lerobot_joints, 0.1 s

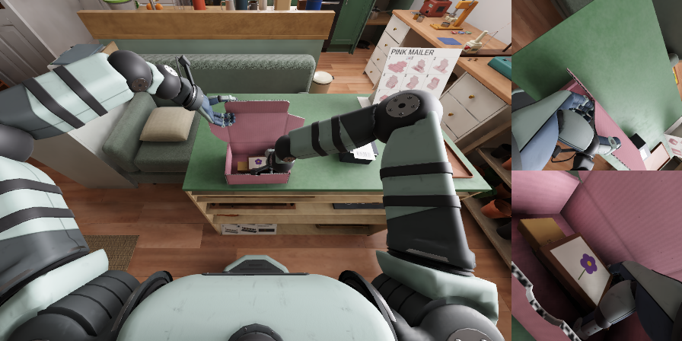R joints 112 12 48 107 46 27 -5, 511 -54 862, 2 0 -100, 100 10 2, 81, tips 13 -9 103, 17 84 105, 4 94 104, -11 90 102. L joints 119 41 71 95 44 -24 82, 571 73 1096, 32 -92 -21, -9 -25 96, 49, tips 16 -8 105, 16 -69 106, 3 -70 105, -11 -70 102. Torso joints 721. Base. Head 0 57. Camera 118 1 1441, 54 0 -84, 0 -100 0
{"right_j1.pos": 111.8, "right_j2.pos": 11.6, "right_j3.pos": 48.4, "right_j4.pos": 107.0, "right_j5.pos": 46.1, "right_j6.pos": 27.1, "right_j7.pos": -4.5, "right_grip.pos": 100, "right_thumb_x.pos": 13.2, "right_thumb_y.pos": -9.3, "right_thumb_z.pos": 102.6, "right_index_x.pos": 17.1, "right_index_y.pos": 83.7, "right_index_z.pos": 105.3, "right_middle_x.pos": 3.5, "right_middle_y.pos": 94.4, "right_middle_z.pos": 104.2, "right_ring_x.pos": -11.0, "right_ring_y.pos": 89.7, "right_ring_z.pos": 101.8, "left_j1.pos": 119.2, "left_j2.pos": 41.0, "left_j3.pos": 71.4, "left_j4.pos": 94.6, "left_j5.pos": 44.5, "left_j6.pos": -24.0, "left_j7.pos": 81.8, "left_grip.pos": 61, "left_thumb_x.pos": 15.5, "left_thumb_y.pos": -7.6, "left_thumb_z.pos": 104.8, "left_index_x.pos": 16.0, "left_index_y.pos": -69.3, "left_index_z.pos": 105.5, "left_middle_x.pos": 3.4, "left_middle_y.pos": -69.5, "left_middle_z.pos": 105.4, "left_ring_x.pos": -10.5, "left_ring_y.pos": -69.9, "left_ring_z.pos": 102.1, "t1.pos": 720.7, "forward.pos": 0.0, "left.pos": 0.0, "turn_left.pos": 0.0, "pan.pos": -0.1, "tilt.pos": 57.3}

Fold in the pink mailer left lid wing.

{"right_j1.pos": 110.4, "right_j2.pos": 11.1, "right_j3.pos": 47.9, "right_j4.pos": 105.4, "right_j5.pos": 45.6, "right_j6.pos": 25.6, "right_j7.pos": -5.6, "right_grip.pos": 86, "right_thumb_x.pos": 13.6, "right_thumb_y.pos": -6.0, "right_thumb_z.pos": 103.3, "right_index_x.pos": 17.9, "right_index_y.pos": 74.7, "right_index_z.pos": 107.3, "right_middle_x.pos": 2.7, "right_middle_y.pos": 86.3, "right_middle_z.pos": 105.3, "right_ring_x.pos": -10.9, "right_ring_y.pos": 89.8, "right_ring_z.pos": 101.8, "left_j1.pos": 118.1, "left_j2.pos": 45.5, "left_j3.pos": 70.8, "left_j4.pos": 103.4, "left_j5.pos": 39.1, "left_j6.pos": -11.7, "left_j7.pos": 78.5, "left_grip.pos": 60, "left_thumb_x.pos": 11.5, "left_thumb_y.pos": -10.1, "left_thumb_z.pos": 104.8, "left_index_x.pos": 17.8, "left_index_y.pos": -69.5, "left_index_z.pos": 105.9, "left_middle_x.pos": 3.4, "left_middle_y.pos": -68.5, "left_middle_z.pos": 105.4, "left_ring_x.pos": -10.5, "left_ring_y.pos": -68.5, "left_ring_z.pos": 102.2, "t1.pos": 719.8, "forward.pos": 0.1, "left.pos": 0.0, "turn_left.pos": 0.0, "pan.pos": -0.1, "tilt.pos": 57.2}
